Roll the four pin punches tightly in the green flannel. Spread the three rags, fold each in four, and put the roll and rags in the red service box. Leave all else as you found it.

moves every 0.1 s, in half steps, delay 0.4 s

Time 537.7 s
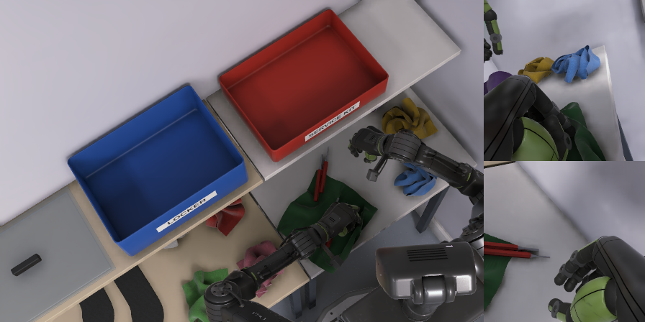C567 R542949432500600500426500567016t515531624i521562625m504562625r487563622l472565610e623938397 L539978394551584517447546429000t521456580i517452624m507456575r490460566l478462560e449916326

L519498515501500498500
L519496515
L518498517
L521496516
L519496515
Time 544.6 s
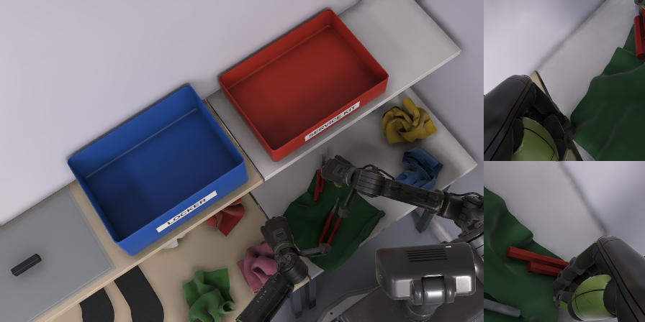C567 R522977425502599515419493558000t515543624i521553626m504550625r487551622l472553609e613948387 L483977389492596526530528409000t521456580i517452624m507456575r490460566l478462560e449933292

R499502497t501511496i500494497m500496498 L505500498
R499500497t502514495i500492497
L501500498
hold
hold
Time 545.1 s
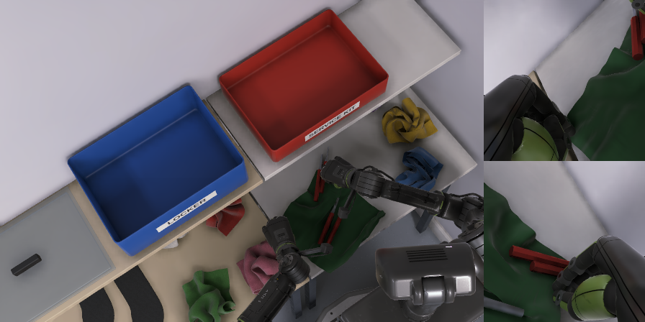C567 R522978424502599515419493558000t515543624i521553625m504550625r487551622l472552609e613948386 L484978390491596526530527409000t521456580i517452624m507456575r490460566l478462560e450934292

hold
R503500499 L501500498
R503502499 L501502498
R500504500 L501502498
Rt501509497i499494498 L501504498
R503504499500498500500t501511495i499493497
Rt502512495
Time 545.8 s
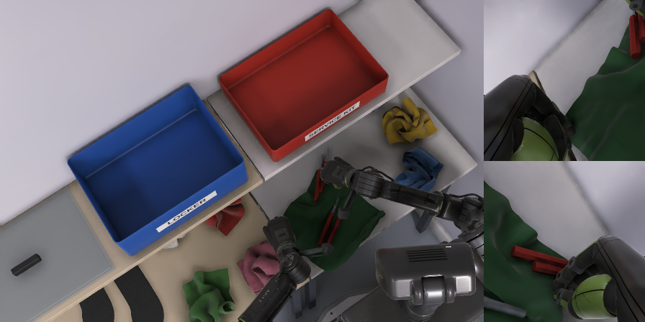C567 R522979424502599515419493558000t515545624i522553626m504549625r487547622l472549609e613948386 L485978390491596526530528409000t521456580i517452624m507456575r490460566l478462560e450934293

hold
hold
R503502499501502498500 L500504500
R505504503 L499504506500502500500i500499500
R508504507498504499500 L498504512500504500500
R512502511498506499500 L496504519500506500500
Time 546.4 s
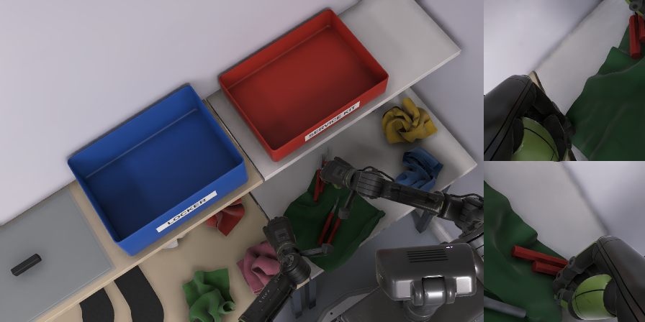C567 R522979424501599516418492557000t515545623i522553625m504549625r487547622l472549609e613948386 L485978390491596526530528409000t521456580i517452624m507456575r490460566l478462560e450934293

R511502513501508498500 L494504522498506499500
R513502514501508498500i498493497 L494504524498506499500i499496502
R514502512498508499500 L494504524500508500500
R514502512498508499500 L494504524500508500500
R513502514501508498500 L495504525500506500500
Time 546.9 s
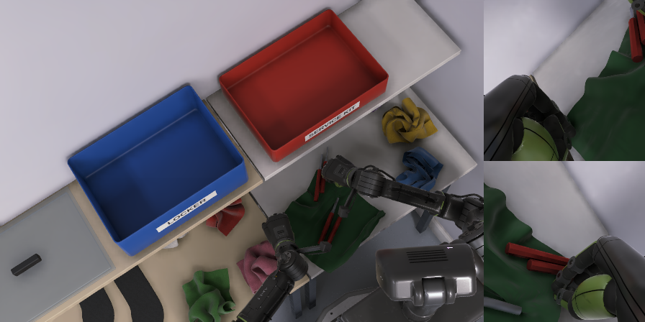C567 R523979426502599515420493560000t515545623i522553625m504549625r487547622l472549609e614948386 L484978393492596527527528408000t521456580i518454623m507456575r490460566l478462560e450934294

R513502514501508498500 L495504525498506499500
R513500514500508500500 L494504524498506499500
R513502514500508500500 L494504522500506500500
R511502513501508498500 L496504523500506500500
R511500513501508498500 L498504524500506500500i499497501
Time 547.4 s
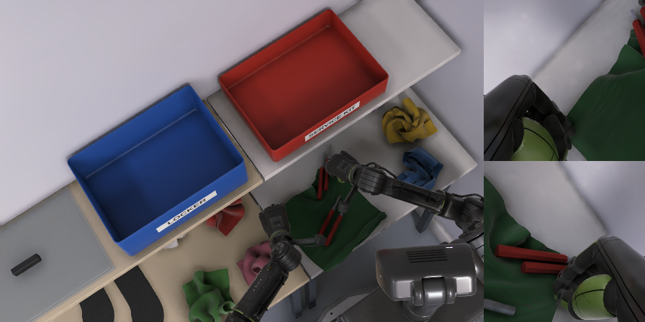C567 R526979429504599515424493565000t515545623i521553625m504549625r487547622l472549609e614948386 L482978399494596527521528406000t521456580i517453624m507456575r490460566l478462560e449932298

R511500513500508500500 L498504524499504502500
R511500513500508500500 L498504524500504500500i499496501
R511500513500508500500 L498504524500506500500
R510500515500508500500 L496504523500506500500
R510500515500508500500 L496504523498506499500
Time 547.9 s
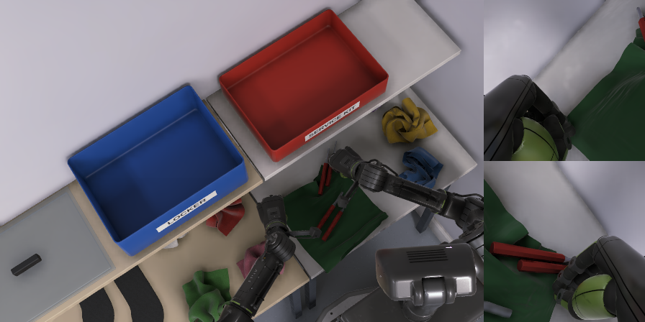C567 R528979433505599515429493570000t515545623i521553625m504549625r487547622l472549609e614948386 L481978405496596528516528405000t521456580i517453624m507456575r490460566l478462560e448930303

R511500513500506500500 L496504523i499495501
R509500512500506500500 L497504521500504500500
R507500508 L498504515i499494501
R504500505501504498500 L500504509499502502500
L500504504
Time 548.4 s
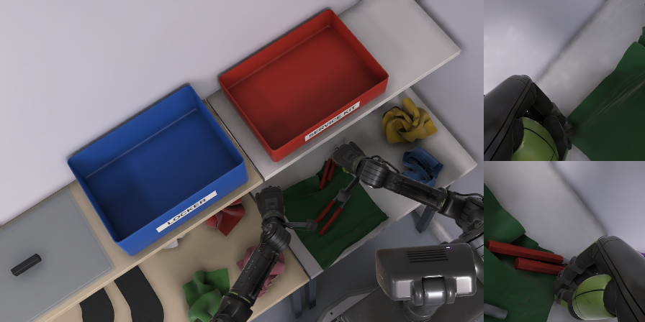C567 R531979436506599514435493575000t515545623i521553625m504549625r487547622l472549609e614948386 L480978412497596528511528405000t521456580i517454624m507456575r490460566l478462560e449929308

Li499493502
hold
Li499493502
Li499492502
R500496500t502509496i500494498m500498499r500501500l500502500 L499502497
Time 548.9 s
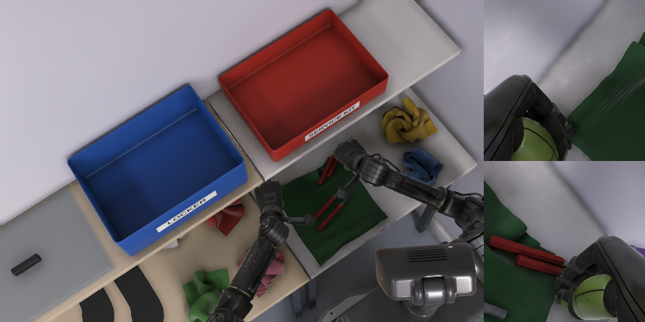C567 R532979438507599514438493578000t514545623i521553625m504549625r487547622l472549609e614948386 L480978416497596527508528404000t521456580i517454624m507456575r490460566l478462560e449928311

R503490499499500502500t501500499i500500499m500504500r500507500l498507501 L499496497
R501480498498498503500t501489501i500507500m500512501r500511500l499513501 L501488498500500500500
R499470493498498503500t500486501i500510500m500512501r500514500l500513500 L501478498i499495501
R497468485495496504500m500510500r500511500 L500472496500502500500i500499500
R493472471495494504500l501506499 L501472489500504500500i500501500
R488478456494494503500 L503472479500508500500i500501500
R481484439491492504500 L501474469500510500500
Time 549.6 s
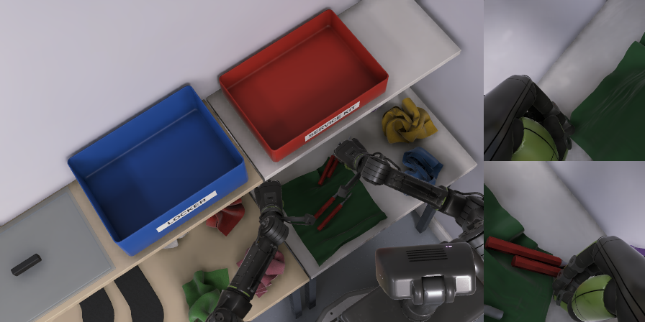C567 R532977439506599513437493578000t515543623i521555625m504554625r487553622l471555610e614948387 L480977416497596527508527404000t521456580i517450625m507456575r490460566l478462560e449927311

R477490427491488504500 L503476458500514500500
R474492419491486504500 L505476450500518500500
R474492419491486504500 L504476443498522499500
R474494419491488504500 L505478438498524499500e465454455
R478498426491488504500 L507478435500524500500
